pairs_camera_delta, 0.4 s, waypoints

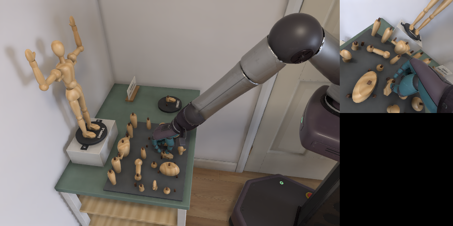R -27 145 888, 1 74 67, -97 -16 19, 8, tips 15 31 125, 16 63 126, 6 44 74, -10 40 66, -21 39 59. Camera 745, -1 -74 -67

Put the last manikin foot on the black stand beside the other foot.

position x=+0 y=+0 z=+0 grip=-8 thumb thumb_x=+0 thumb_y=+8 thumb_z=+0 index index_x=+1 index_y=-9 index_z=+0 middle middle_x=+0 middle_y=+0 middle_z=+0 ring ring_x=+0 ring_y=+0 ring_z=+0 little little_x=+0 little_y=+0 little_z=+0
